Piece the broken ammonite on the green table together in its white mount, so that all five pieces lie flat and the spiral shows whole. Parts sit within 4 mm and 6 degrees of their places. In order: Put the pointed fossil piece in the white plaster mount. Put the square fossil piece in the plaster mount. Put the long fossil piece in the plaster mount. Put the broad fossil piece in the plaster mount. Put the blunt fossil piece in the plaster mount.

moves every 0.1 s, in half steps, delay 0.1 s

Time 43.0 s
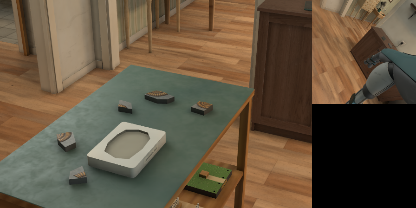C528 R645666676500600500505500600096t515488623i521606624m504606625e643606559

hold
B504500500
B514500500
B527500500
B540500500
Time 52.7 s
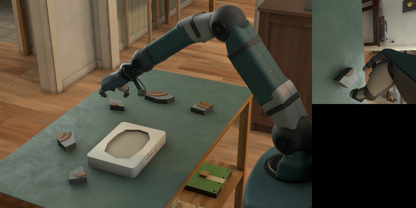C528 R460710656503581559400502502037t515511625i515582625m506544574e545618580

R501538506
R501532503
R499524502
R500512500
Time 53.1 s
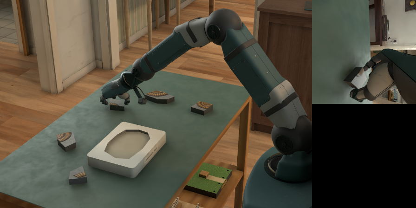C528 R460717657503581559400502502037t515511625i515582625m506544574e542621582

hold
hold
R500500500
R500502500499500502500
R500504500
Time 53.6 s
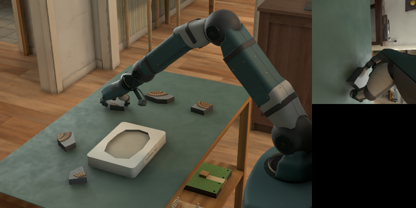C528 R460717657503581559400502503037t515511625i515582625m506544574e542621582

R500506500
R500506500502500501500
R500508500
R500510500
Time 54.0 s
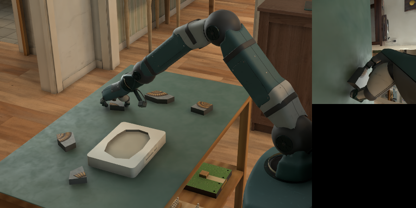C528 R460718657502580560400501503037t514511625i515582625m506544574e542621582

R500500500
hold
hold
Ri501500501
hold
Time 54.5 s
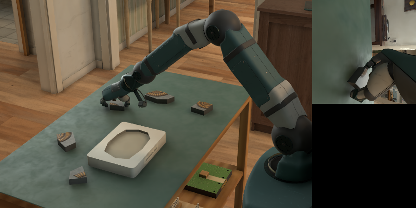C528 R460718657502580560400501503037t515511625i515582626m506544574e542621582

hold
R499494502t500504500i500496500
R499488502
R499488502499502502500t500504500i500495500
Rt500504500i500495500
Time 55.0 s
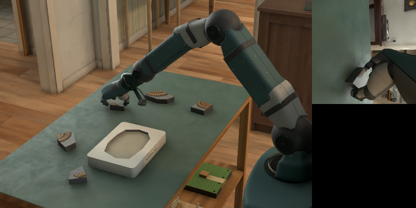C528 R460716657502581559400500503031t515515625i515578626m506544574e543620582

R499500502500500500500t500504500i500494500
Rt500499500i500493500
R500500500t500502499i500496499
Rt500507499i500494499m500500499
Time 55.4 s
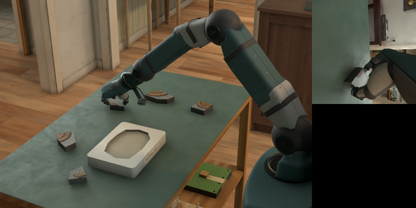C528 R460716657502581559400500503029t515515625i515573626m506544574e543620582

Rt501512498i501491498m500500497
R499498502494504501500t501512499i501490498
R499498502487510501500t500512499i501488498m500500497
R499498504479518503500m500500497
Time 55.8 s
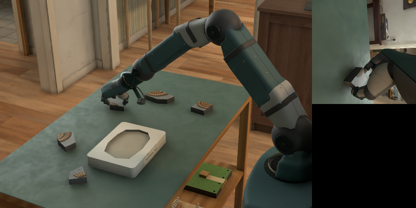C528 R460716657504583555400500507027t515517624i515573626m506544571e542621582

R498496506471526504500m500500497
R498496506467532506500t501512498m500500497
R500498507467534506500
R500498507467536509500m500500497
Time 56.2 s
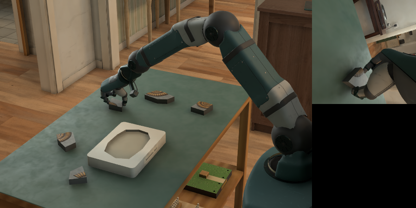C528 R460716657510594533404500528026t515517624i515573626m506544567e541623584

R500498507471538512500
R501498506472540513500m500500497
R501498506474540514500
R503498507477540516500
